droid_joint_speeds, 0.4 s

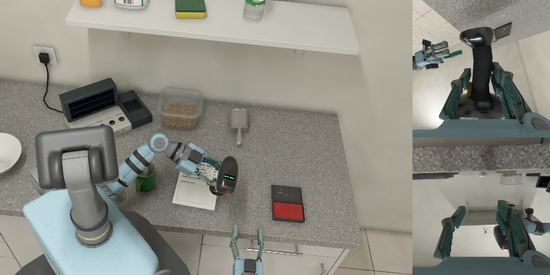R joints 4 2 68 113 -51 -116, 465 -57 71, 69 72 7, -72 69 3, 66. L joints 17 13 104 62 -76 -60, 484 96 183, 50 -75 -43, 87 44 24, 42. Torso joints 488. Camera -112 -396 1228, 48 47 -75, 75 -65 7

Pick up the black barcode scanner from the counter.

[-0.04, -0.01, -0.15, 0.22, -0.20, -0.32, 0.45, -0.15, -0.57, -0.72, -0.03, 0.75, -0.60, 0.88, 0.000]
